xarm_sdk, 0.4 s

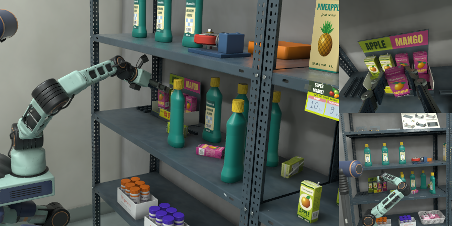R 590 -61 160, 88 22 -42, 25 -97 1, 45. Base. Camera -351 -1632 532, 52 82 -25, 85 -53 3
arm.set_servo_cartesian([590.3, -61.0, 160.5, 178.2, -64.9, 16.2])
arm.set_gripper_position(277)
base.move(0.0, 0.0, 0.0)

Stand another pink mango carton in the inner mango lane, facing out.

arm.set_servo_cartesian([631.9, -57.4, 154.6, 179.8, -63.9, 3.1])
arm.set_gripper_position(265)
